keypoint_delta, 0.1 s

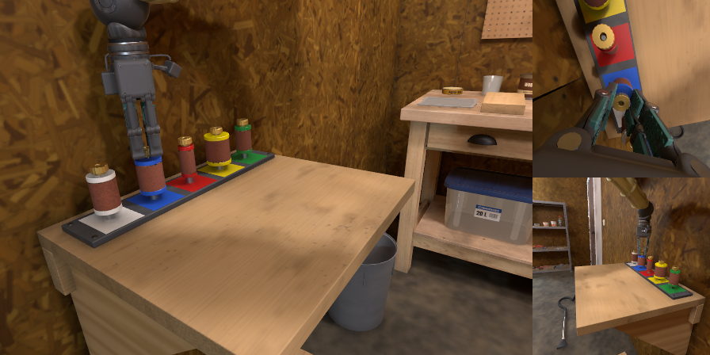R -226 167 598, -1 100 0, 40 1 -92, 25. Base. Camera 1165, -2 37 93, 100 4 0

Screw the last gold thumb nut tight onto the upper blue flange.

R501500498505499493496499508 B500500500
